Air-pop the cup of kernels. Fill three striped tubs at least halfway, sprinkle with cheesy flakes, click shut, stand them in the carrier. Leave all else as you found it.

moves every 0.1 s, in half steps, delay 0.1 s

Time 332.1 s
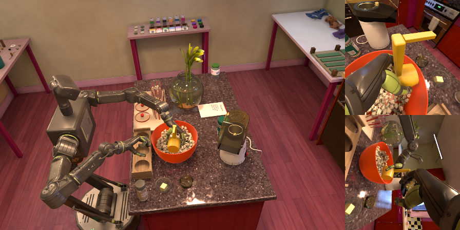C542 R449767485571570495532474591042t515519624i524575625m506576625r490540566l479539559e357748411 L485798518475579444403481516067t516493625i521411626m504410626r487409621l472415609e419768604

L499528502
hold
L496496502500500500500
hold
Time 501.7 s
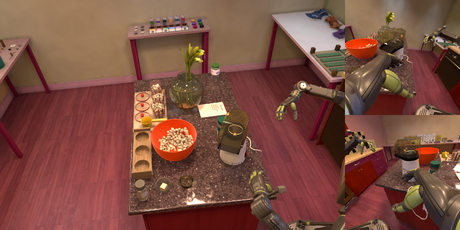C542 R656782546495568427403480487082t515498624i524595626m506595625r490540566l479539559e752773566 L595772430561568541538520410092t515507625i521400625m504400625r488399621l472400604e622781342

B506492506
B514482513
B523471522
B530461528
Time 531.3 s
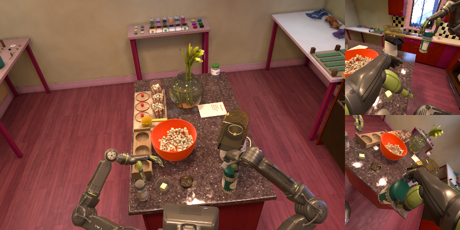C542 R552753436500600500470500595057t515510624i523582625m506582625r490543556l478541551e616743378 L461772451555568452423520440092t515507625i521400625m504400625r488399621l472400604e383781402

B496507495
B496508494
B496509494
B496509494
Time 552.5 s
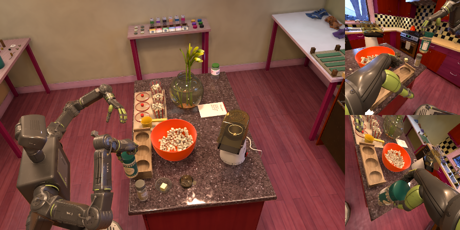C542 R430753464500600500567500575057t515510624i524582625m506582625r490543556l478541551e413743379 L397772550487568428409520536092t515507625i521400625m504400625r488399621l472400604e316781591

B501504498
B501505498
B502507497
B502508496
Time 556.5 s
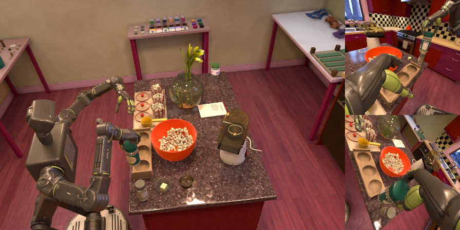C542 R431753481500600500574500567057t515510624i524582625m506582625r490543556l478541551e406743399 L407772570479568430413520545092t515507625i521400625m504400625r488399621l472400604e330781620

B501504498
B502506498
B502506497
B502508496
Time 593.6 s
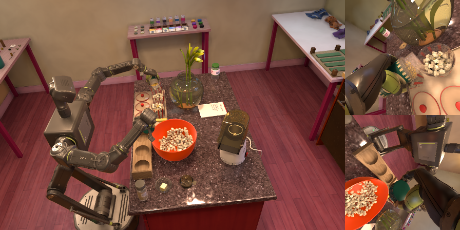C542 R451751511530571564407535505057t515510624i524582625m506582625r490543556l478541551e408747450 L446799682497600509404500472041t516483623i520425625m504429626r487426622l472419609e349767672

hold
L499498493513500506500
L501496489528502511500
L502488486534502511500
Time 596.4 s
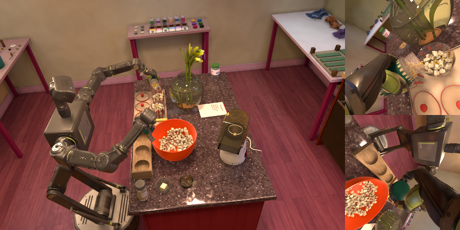C542 R451751511530571564407535505057t515510624i524582625m506582625r490543556l478541551e408747450 L446799682495599514404499472041t516483623i520425625m504429626r487426622l472419609e350767671

L502480486536500512500
L503478484536500512500
L500480485533500510500
L499486488521500507500
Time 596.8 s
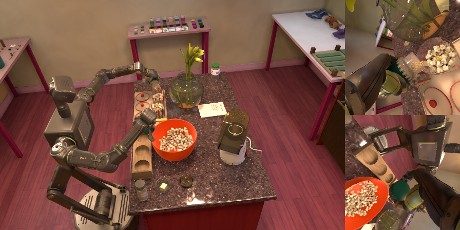C542 R451751511530571564406535505057t515510624i524582625m506582625r490543556l478541551e408747450 L447796680487591540404498472041t516483623i520425625m504429626r487426622l472419609e357770670

L497494497505500502500
L496504505486500496500
L493510510472500489500
L492514512465500486500
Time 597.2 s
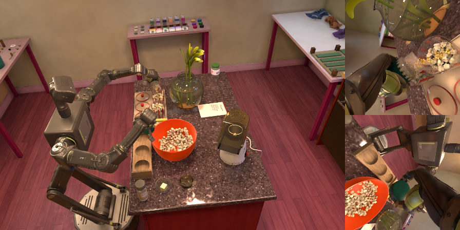C542 R451751511530571564406535505057t515510624i524582625m506582625r490543556l478541551e408747450 L447795680485589544404498472041t516483623i520425625m504429626r487426622l472419609e359771670

L493512510465500486500
L494508508464500488500
L495500506466500487500
L497496503480500491500
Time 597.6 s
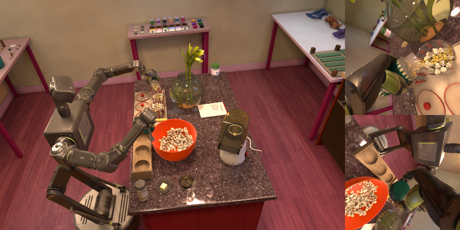C542 R451751511530571564407535505057t515510624i524582625m506582625r490543556l478541551e408747450 L446799682493598519404499472041t516483623i520425625m504429626r487426622l472419609e351768671

hold
hold
L499496497500500500500
hold
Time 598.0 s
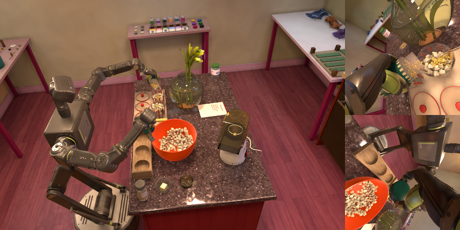C542 R451751511530571564406535505057t515510624i524582625m506582625r490543556l478541551e408747450 L446799682497600510404500472041t516483623i520425625m504429626r487426622l472419609e349767672

hold
hold
hold
hold
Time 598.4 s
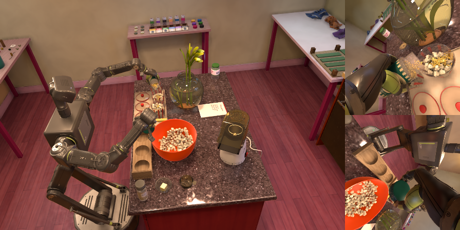C542 R451751511530571564406535505057t515510624i524582625m506582625r490543556l478541551e408747450 L446799682497600509404500472041t516483623i520425625m504429626r487426622l472419609e349767672

L496498498495500498500
L496498500486500496500
L493496506481500494500
L491496516477498492500
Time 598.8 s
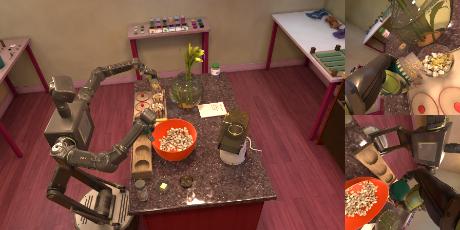C542 R451751511530571564406535505057t515510624i524582625m506582625r490543556l478541551e408747450 L446799682499600504404500472041t516483623i520425625m504429626r487426622l472419609e349766672

L484496539481494494500
L475496564491492496500
L471496579496490498500
L470498585500488500500
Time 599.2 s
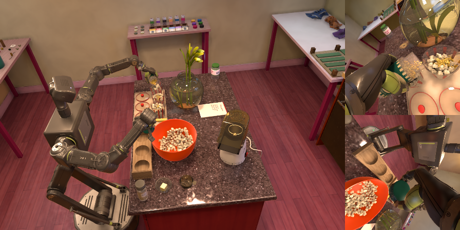C542 R451751511530571564407535505057t515510624i524582625m506582625r490543556l478541551e408747450 L444799690503600492405500469041t516483623i520425625m504429626r487426622l472419609e345764672

L469498583504488502500
Rt504533493i498484498m500483496 L472496571507490503500
L483496543515492507500
L493496515522496510500
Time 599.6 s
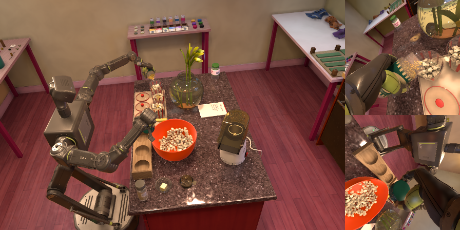C542 R451751511530571564407535505057t515510624i524582625m506582625r490543556l478541551e408747450 L438799708503600493408500461041t516483623i520425625m504429626r487426622l472419609e346765672

L499494497522500510500
L499494493520500509500
L499496493521500512500
Rt501533494 L501496492526500514500
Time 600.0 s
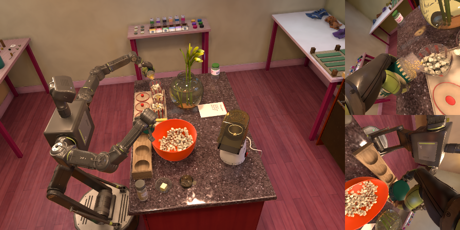C542 R451751511530571564406535505057t516510624i524582625m506582625r490543556l478541551e408747450 L437799711496600508409499459041t516483623i520425625m504429626r487426622l472419609e346765672

L502490490530500516500
L503484488530500516500
L504480486531500514500
L502480486529500513500
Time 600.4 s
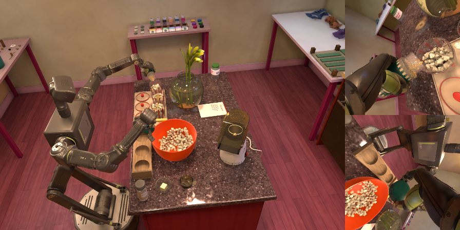C542 R451751511530571564406535505057t516510624i524582625m506582625r490543556l478541551e408747450 L437797710485595529409498459041t516483623i520425625m504429626r487426622l472419609e350767672

L501488489518500508500
Rt501534493 L497494497504500502500
L494504504487500494500
L492510507475500488500
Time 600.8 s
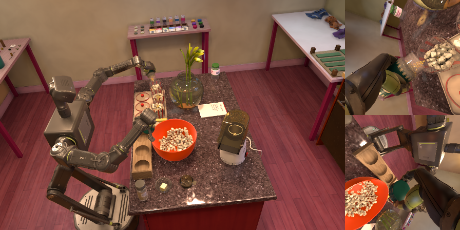C542 R451751511530571564406535505057t516510624i524582625m506582625r490543556l478541551e408747450 L438795709479589541409498459041t516483623i520425625m504429626r487426622l472419609e352768671

L491512509472500485500
L492510507470500484500
L493504506470500484500
L494498504472500485500
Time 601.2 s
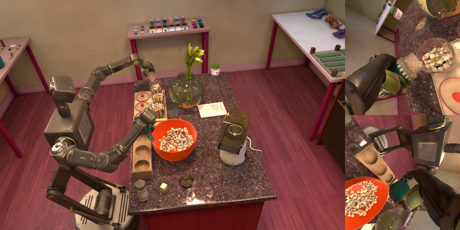C542 R451751511530571564407535505057t515510624i524582625m506582625r490543556l478541551e408747450 L437798710488597522409498459041t516483623i520425625m504429626r487426622l472419609e348766672

L496496500483500490500
hold
hold
hold
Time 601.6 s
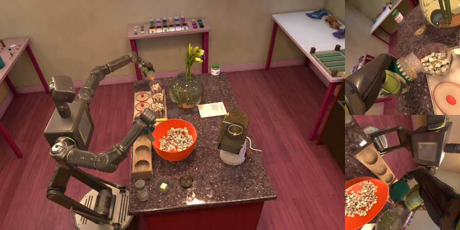C542 R451751511530571564407535505057t515510624i524582625m506582625r490543556l478541551e408747450 L437799711495600508409499459041t516483623i520425625m504429626r487426622l472419609e347765672

hold
hold
hold
L498496499
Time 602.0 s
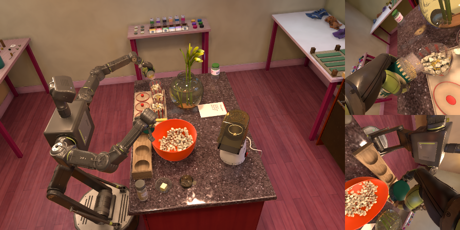C542 R451751511530571564406535505057t515510624i524582625m506582625r490543556l478541551e408747450 L437799711495600509409499459041t516483623i520425625m504429626r487426622l472419609e347765672

hold
hold
L498496495515500507500
L500494491529500513500
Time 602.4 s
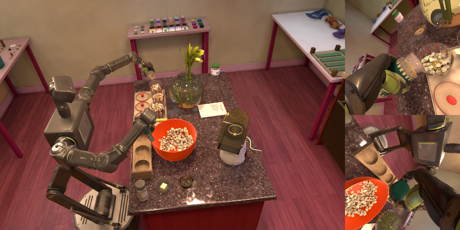C542 R451751511530571564406535505057t515510624i524582625m506582625r490543556l478541551e408747450 L437799711495600509409499459041t516483623i520425625m504429626r487426622l472419609e347766672

L504488486535500516500
L504480486534500518500
L505478485534500518500
L504480486530500516500
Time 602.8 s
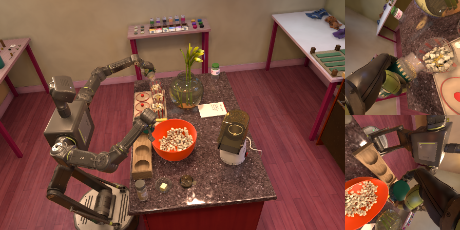C542 R451751511530571564407535505057t515510624i524582625m506582625r490543556l478541551e408747450 L438797710484594531409498459041t516483623i520425625m504429626r487426622l472419609e350767672

L502486490520500509500
L497494497505500502500
L492504503487500494500
L491512509474500486500
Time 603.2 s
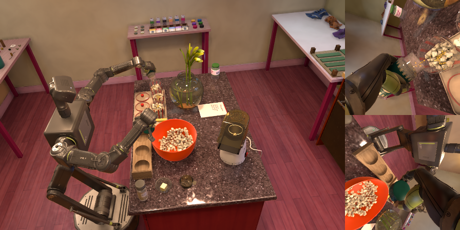C542 R451751511530571564406535505057t515510624i524582625m506582625r490543556l478541551e408747450 L438794709478587544409498459041t516483623i520425625m504429626r487426622l472419609e353769671

L491514509466500482500
L491512509466500482500
L492506507468500483500
L493500506470500484500
